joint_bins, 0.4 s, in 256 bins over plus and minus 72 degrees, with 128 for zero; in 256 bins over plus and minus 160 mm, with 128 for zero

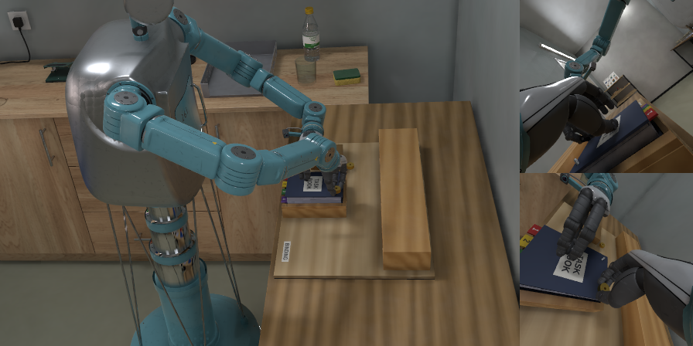R joints 78 26 -100 81 85 -36 -12, 504 -38 931, 0 -1 -100, 41 91 -1, 12, tips 13 33 124, 24 57 124, 7 63 125. L joints 41 30 -62 75 140 -50 -102, 421 7 941, 0 -71 -71, 0 71 -71, 20, tips 15 -30 124, 24 -65 126, 6 -65 125. Torso joints 401. Base. Camera 599 -1634 2138, -15 80 -58, 99 11 -10

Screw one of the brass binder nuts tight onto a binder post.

128 130 126 138 93 125 180 0 128 128 128 128 128 128 128 127 127 128 128 128 128 128 128 128 99 128 128 128 128 128 128 128 128 128 128 128 128 128
